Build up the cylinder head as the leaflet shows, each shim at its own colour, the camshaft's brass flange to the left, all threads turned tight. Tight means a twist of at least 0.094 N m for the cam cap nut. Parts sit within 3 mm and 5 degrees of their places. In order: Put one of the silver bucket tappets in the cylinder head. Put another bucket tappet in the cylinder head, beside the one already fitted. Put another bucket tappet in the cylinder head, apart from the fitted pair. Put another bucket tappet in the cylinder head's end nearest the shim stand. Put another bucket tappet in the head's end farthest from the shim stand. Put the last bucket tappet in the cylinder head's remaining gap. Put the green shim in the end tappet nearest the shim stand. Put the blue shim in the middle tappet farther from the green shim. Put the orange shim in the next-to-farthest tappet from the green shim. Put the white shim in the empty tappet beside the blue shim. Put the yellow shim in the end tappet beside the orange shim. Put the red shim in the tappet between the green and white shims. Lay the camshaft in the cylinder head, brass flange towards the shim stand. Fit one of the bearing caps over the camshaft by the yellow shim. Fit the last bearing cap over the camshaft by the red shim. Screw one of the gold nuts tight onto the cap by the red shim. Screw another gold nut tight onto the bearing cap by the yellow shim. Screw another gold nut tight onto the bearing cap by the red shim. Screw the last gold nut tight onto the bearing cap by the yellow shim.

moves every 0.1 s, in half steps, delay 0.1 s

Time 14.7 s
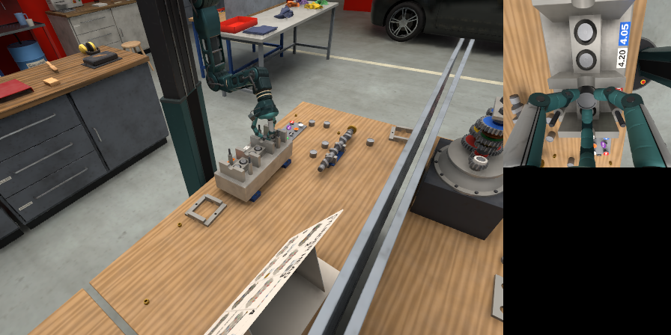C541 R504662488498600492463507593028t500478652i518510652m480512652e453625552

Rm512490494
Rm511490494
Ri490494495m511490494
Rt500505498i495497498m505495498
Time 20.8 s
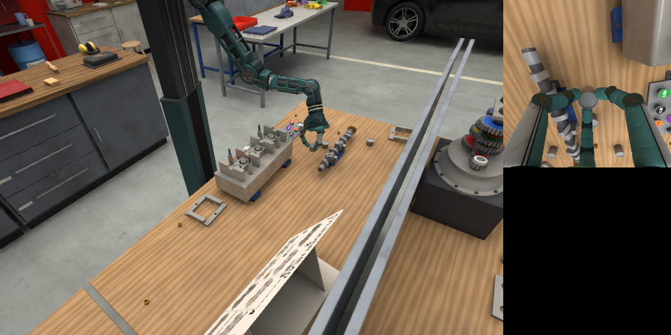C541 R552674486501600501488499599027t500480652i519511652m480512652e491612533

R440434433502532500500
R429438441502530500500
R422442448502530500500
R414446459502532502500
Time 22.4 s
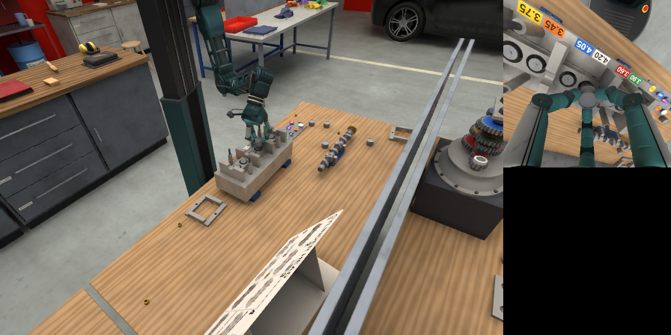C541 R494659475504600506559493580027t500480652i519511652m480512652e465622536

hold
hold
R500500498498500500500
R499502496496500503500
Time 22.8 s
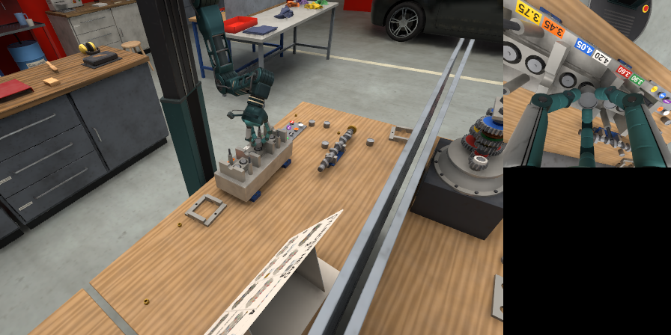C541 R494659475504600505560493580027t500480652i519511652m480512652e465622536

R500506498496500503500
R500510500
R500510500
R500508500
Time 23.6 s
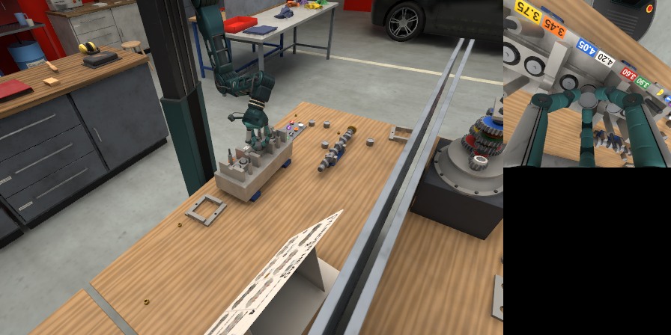C541 R494662474503600503560496580027t500480652i519511652m480512652e464622537

hold
Ri492495496m509494496
Rt500504499i496498499m504497499
Rt500499500i499500500m500500501
R500500500i501500500m499500500
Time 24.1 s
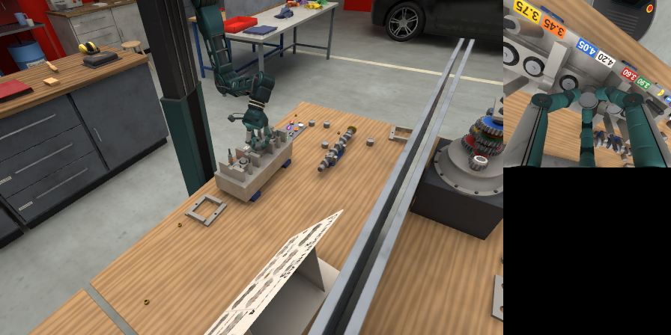C541 R494662474503600503560496580029t500479653i520512652m479512653e464622537

Rt500498499i501501499m499501499
Rt500498500i502501500m499501499
Rt500497500i503502500m497502500
Rt500490500i507504500m493504500
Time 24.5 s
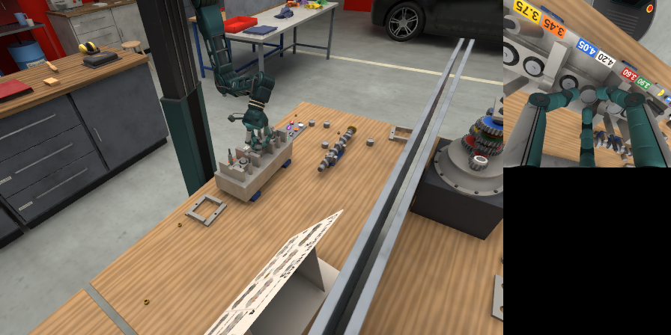C541 R494662474503600503560496580036t500476653i523513652m476514653e464622537

Ri506503500m495503500
Rt500494500
Rm498501500
Ri502501501m498501500
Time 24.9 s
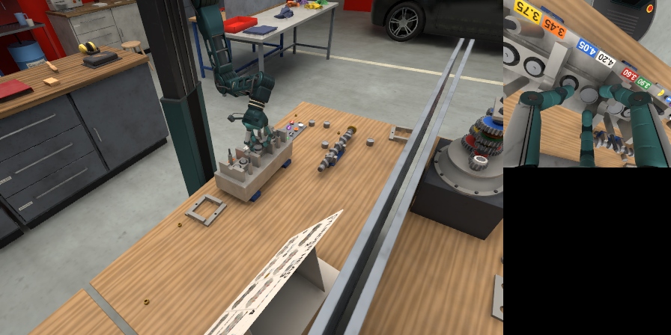C541 R494662474503600503560496580046t500468652i527515652m473516652e464622537

R500498500
R500492500i502501501
R500484500
R500472500500496500500
R502460502500494500500
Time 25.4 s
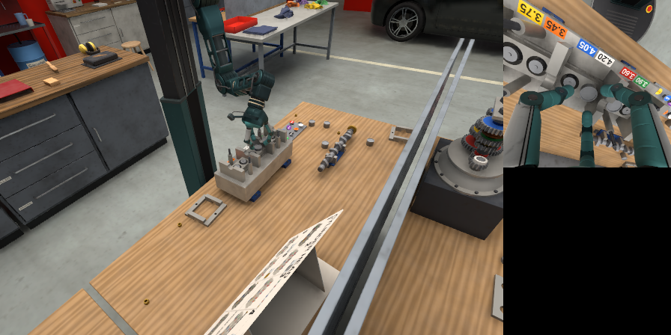C541 R494658474503600503558496581049t500468653i528516653m472516652e465622536

R515452518498488500500
R532450540498480500500i500500499
R549464560500476500500
R563484576500472500500
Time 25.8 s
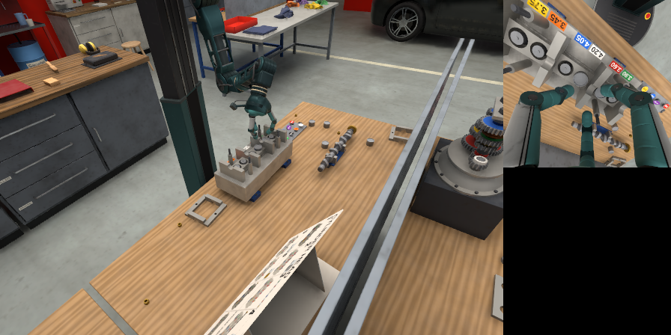C541 R500649482502600503548497588049t500468653i528516652m472516652e467622538

R568500584500470500500
R568510584500472500500
R568518582500472500500
R566524582500470500500
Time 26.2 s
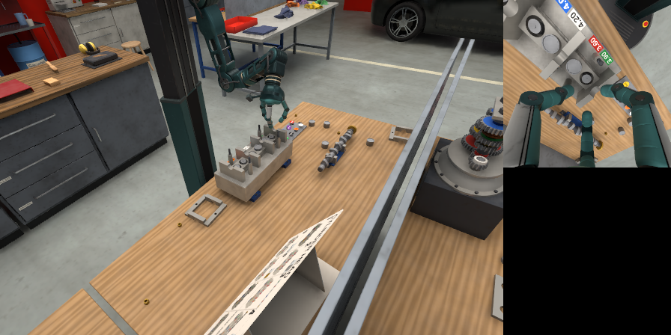C541 R515651500501600502527498596049t500468653i528516652m472516652e468623545

R566528582500470498500
R567530580500472498500
R568532582500472500500
R567532580500470500500
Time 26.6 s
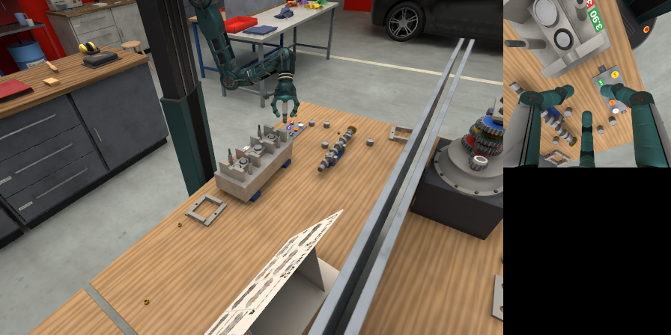C541 R530657518500600501506499600049t500468653i528516652m472516652e470623550

R565532580502470498500
R565534580502472498500
R563536578500472498500
R563536578500470498500
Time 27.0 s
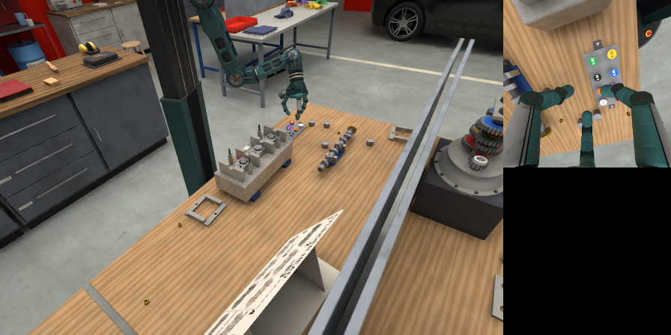C541 R545666537500600501481500598049t500468653i528516652m472516652e476621554

R565540578500470500500
R565542576500472500500
R563546574500472498500
R558550573500470498500
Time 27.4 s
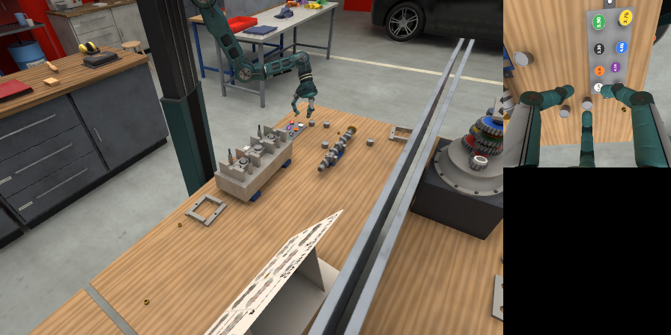C541 R558674552500600500462500593049t500468653i528516652m472516652e486617559

R551554564500472500500
R543558551500476500500
R529554532502482498500
R512546513502490498500
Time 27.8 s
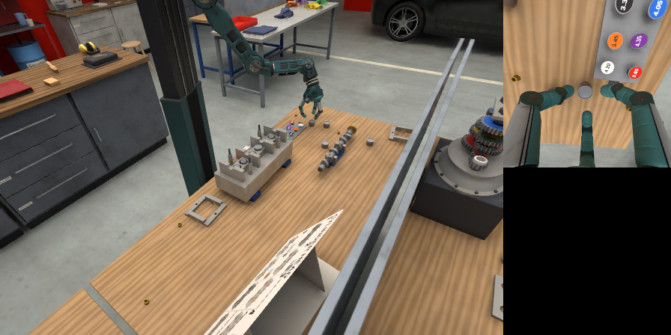C541 R567686564499600500446500584049t500468653i528516652m472516652e495612565

R502530502
hold
hold
hold
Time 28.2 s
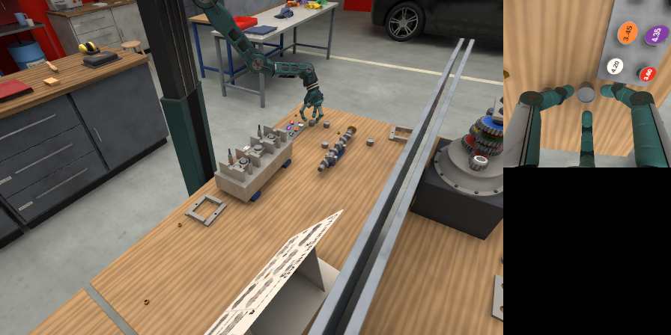C541 R567690564500600500445500583049t500468653i528516652m472516652e496611565

R500502500t500501500
R500508498t500505500i497498500m504498500
R500514498
R502514498t500505500m504498500
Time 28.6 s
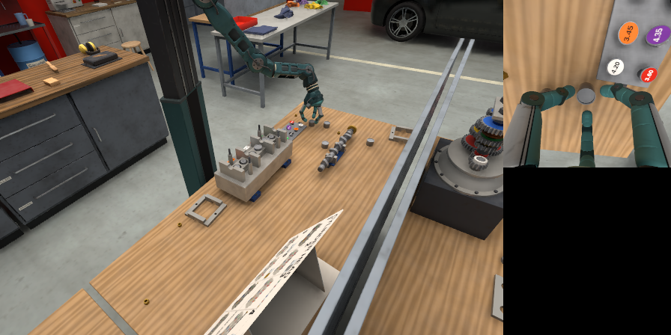C541 R567692564500600500445500583042t500472652i526515652m475515652e497611565

R502510500t500505500i497498500m504498500
Rt500505500i497498500m504498500
Rt500505500m504498500
Rt500505500i497498500m504498500
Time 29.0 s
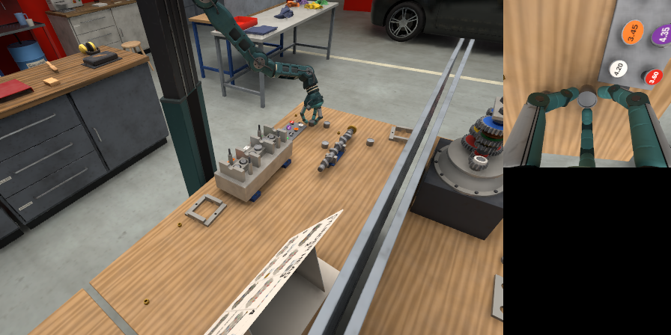C541 R567693564500600500445500583033t500477653i523513652m478513652e498610565

Rt500505500i497498501m504498500
Rt500501500i497498501m499500500
Rt500502499i499500499m501499499
Rt500506497i494497497m507496497
R500502500t500509496i491495495m511493495
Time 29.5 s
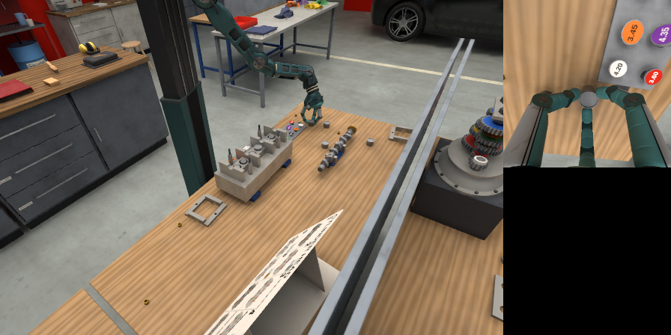C541 R567693564500600500445500583030t500480653i522512652m479512652e498610565

hold
R500496500
R500478498500502500500
R497456496500506500500
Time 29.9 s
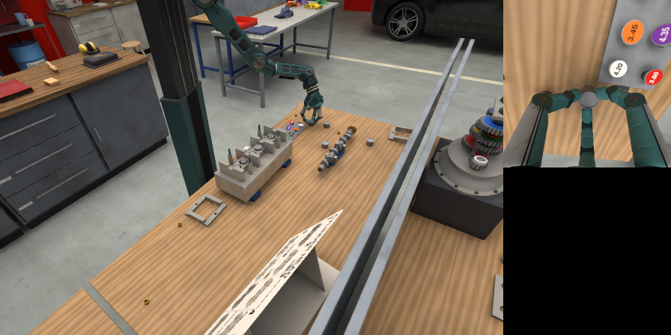C541 R567691564500600500445500584027t500481652i521512652m480511652e497611565

R490434485500512500500
R478418473500518500500
R464416456502522500500t500509496i489494495m511493495
R452422442502524500500t500510496i488493495m513493494
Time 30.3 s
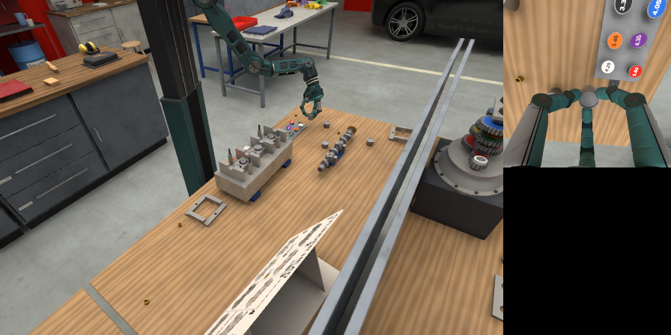C541 R564677560501600500454500589027t500481652i521512652m480511652e490615562

R444432431500526500500t500511496m513492494
R439442424500526502500
R437450420502524502500
R436458418502524500500t500510495i487493494
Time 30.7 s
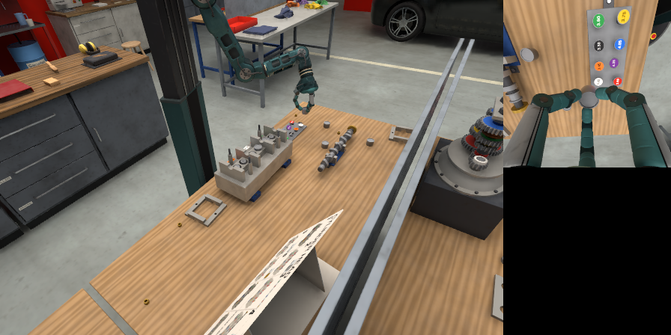C541 R550662542501600502473498596027t500481652i521512652m481511652e480620556

R434464414500526500500
R432466414500526502500
R432470414500524502500
R432474414500524502500
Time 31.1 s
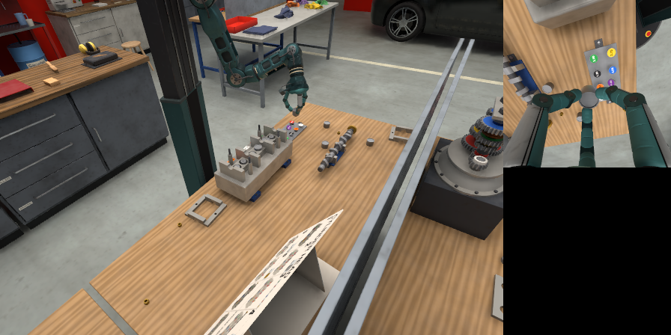C541 R537655526502600503490497599027t500481652i521512652m480511652e473622550

R432476414500524500500
R430478413500526500500
R430480413500526502500
R430482413500524502500
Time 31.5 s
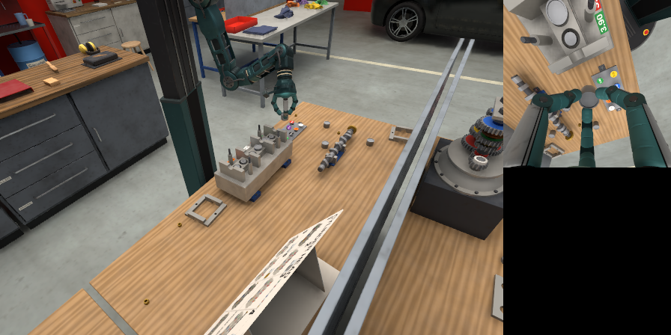C541 R522650508503600504509496600027t500481652i521512652m480511652e468623546

R432482412500524502500
R432484412500524502500
R430488413500524502500
R430490413500524500500
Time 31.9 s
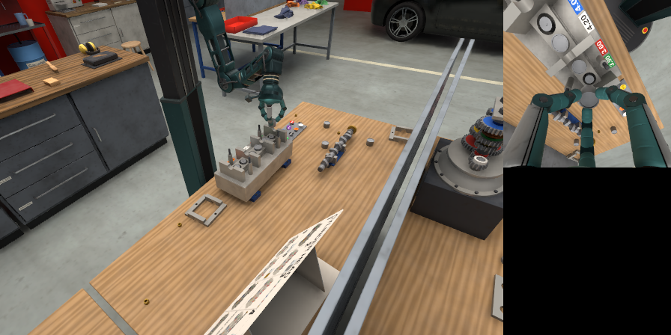C541 R506646489503600504527495596027t500481652i521512652m480511652e467622539

R430494413500524500500
R429498411500524502500
R432508412502524502500
R434518416500524502500
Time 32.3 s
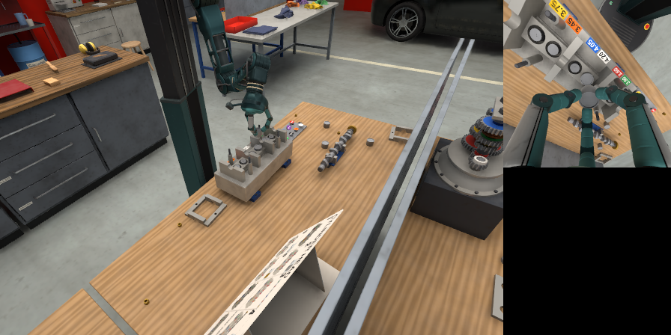C541 R489646467504600506546493589027t500481652i521512652m480511652e466620529

R444536431500524502500
R457548447500520502500
R476550471500514500500
R492542489498508500500
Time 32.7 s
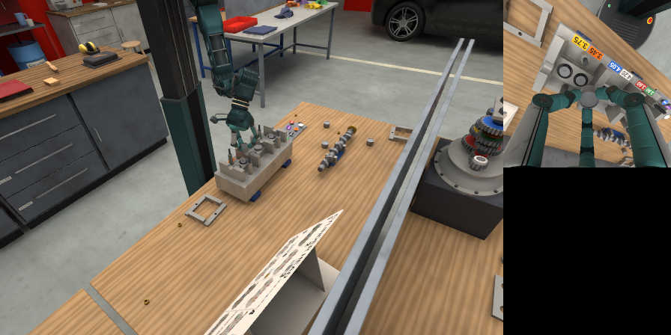C541 R479655455504600507558492581027t500481652i521512652m480511652e463618523

R500524500
Rt500508497i489495495m512494495
Rt500506497i491496496m509495496
R500500500i491496496
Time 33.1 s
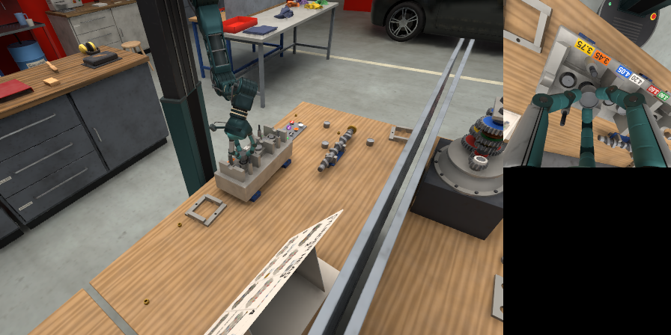C541 R479658455504600506560493580027t500481652i521512652m480511652e463619524

Rt500507497i491496496
R500502498496500503500i491496496
R501506496493500505500i491496496
R502508498495500505500i491496496
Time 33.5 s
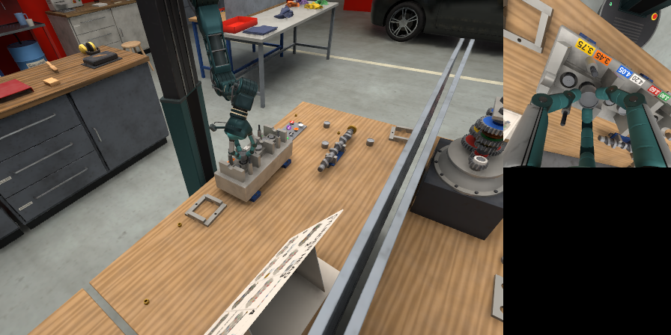C541 R479659454502600503560496580027t500481652i521512651m480511652e463619525

R500510500i491496496
R500510500i491496496
R500510500i491496497
R500508500
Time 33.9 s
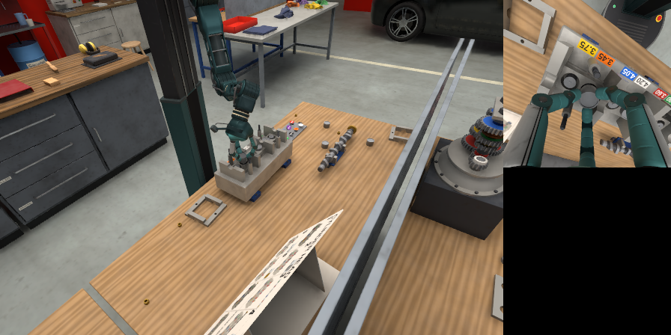C541 R479661454501600502560498580027t500481652i521512651m480511652e463619526

R500508500
hold
Ri491496496
R500500500i491496496
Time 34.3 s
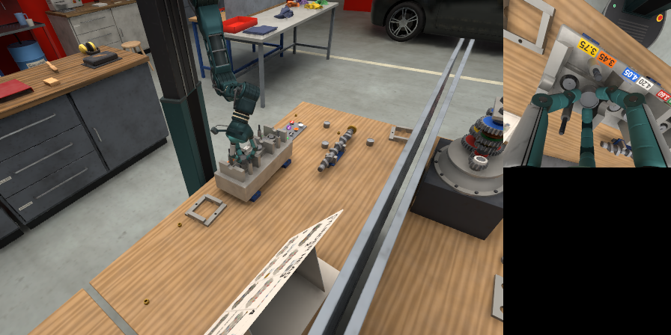C541 R479662454501600502560498580027t500481652i521512652m480511652e463619526

Ri490496496
Rt500506498i492497497m508496497
Rt500503499i497499499m503498499
Rt500499500i501500500m499500500
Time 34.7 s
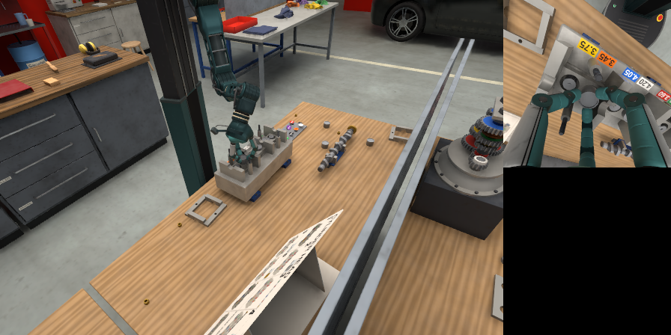C541 R479663454501600502560498580028t500480652i521512652m480511652e463619526

hold
Rt500498500i501501500m499501500
Rt500498500i502501500m498501500
Rt500495500i504502500m496502500
